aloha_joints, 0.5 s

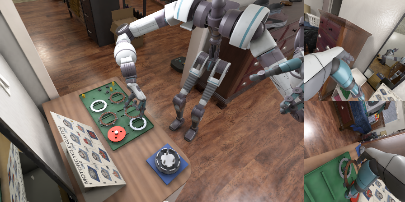R joints 67 54 -59 115 69 -43 -58, 670 -123 88, 56 6 -83, -10 100 1, 72, tips 22 -5 154, 21 119 155, 9 55 82. L joints 47 56 24 138 52 -91 94, 598 407 557, 67 -50 -54, -64 -76 -9, 119, tips 21 13 152, 30 -130 154, 6 -130 154. Torso joints 448. Base. Camera 1135 362 899, -54 -41 -73, -64 76 5
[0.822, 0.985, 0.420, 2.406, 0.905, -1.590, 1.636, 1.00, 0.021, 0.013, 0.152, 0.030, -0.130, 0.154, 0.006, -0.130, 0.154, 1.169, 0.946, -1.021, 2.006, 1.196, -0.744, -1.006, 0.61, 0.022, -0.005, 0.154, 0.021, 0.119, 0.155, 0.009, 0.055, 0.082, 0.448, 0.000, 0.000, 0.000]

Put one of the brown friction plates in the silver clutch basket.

[0.818, 0.982, 0.422, 2.406, 0.904, -1.588, 1.633, 1.00, 0.021, 0.013, 0.152, 0.030, -0.130, 0.154, 0.006, -0.130, 0.154, 1.267, 0.705, -1.061, 1.915, 1.107, -0.859, -0.942, 0.48, 0.022, 0.000, 0.155, 0.022, 0.114, 0.156, 0.009, 0.055, 0.082, 0.449, 0.000, 0.000, 0.000]
